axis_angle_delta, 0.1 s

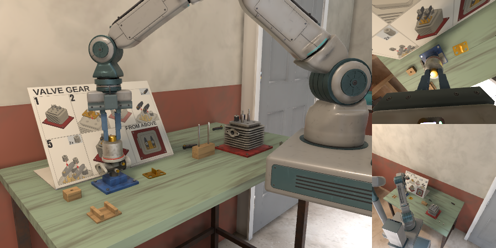R 557 329 142, -1 0 -100, -61 -79 0, 20. Base. Camera -27 839 336, 55 -81 -21, -83 -56 0

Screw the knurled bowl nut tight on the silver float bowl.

position: 0.1 0.0 0.0; rotation: -0.02 0.00 -1.00 30.0; gripper: 1.1
base: 0.0 0.0 0.0
